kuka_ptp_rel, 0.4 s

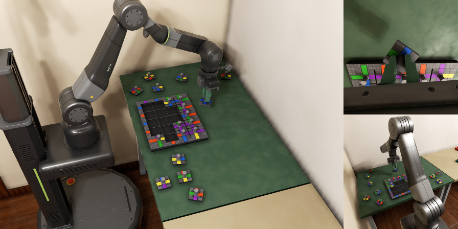R joints -6 43 74 -2 65 2, 613 -13 90, -3 -4 -100, 10 -99 4, 14. Torso joints 389. Base. Camera 143 -1078 1079, 20 70 -69, 96 -28 0

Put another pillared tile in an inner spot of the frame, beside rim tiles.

PTP_REL {A1 -4.85, A2 -8.56, A3 15.79, A4 -0.54, A5 -5.40, A6 38.11}
GRIP(9.2)
